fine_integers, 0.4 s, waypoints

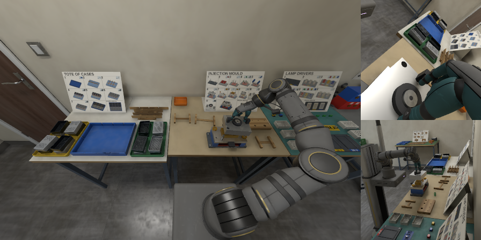R 448 -148 204, 0 0 -100, 9 100 0, 39, tips 13 4 107, 13 76 107, 5 36 63. Base. Head 0 48. Camera 20 158 675, 67 0 -74, 0 -100 0
44836,-14846,20354,-1398,-31339,42,3932,1325,428,10670,1306,7602,10708,504,3639,6257,0,0,0,4,8375

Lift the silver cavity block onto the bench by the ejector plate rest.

44404,-19428,20951,-5803,-30830,-23,8060,1432,-3474,8870,1242,11694,8313,503,3640,6269,5,20,2,23,8393
